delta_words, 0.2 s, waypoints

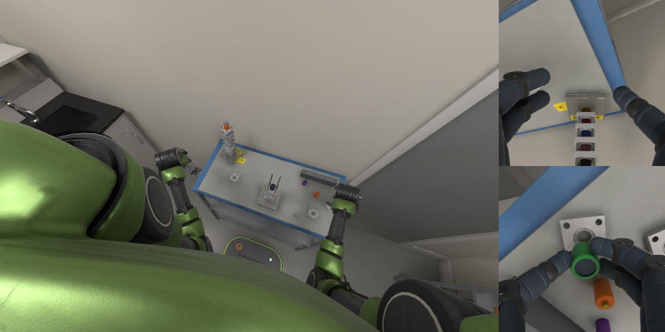R 436 841 264, 0 100 0, -80 0 -59, 17, tips 0 -17 145, 12 15 145, -12 19 147. L -283 727 413, 24 95 19, -64 0 77, 58, tips 0 38 145, 12 -37 146, -12 -37 147. Base. Camera 910, 0 87 49, 100 0 0

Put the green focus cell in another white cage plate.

R left 1 near 1 ccw 1 close 15t500505498i500499500m500493498 L right 0 open 1t500500500i500500500m500500500 B500500500
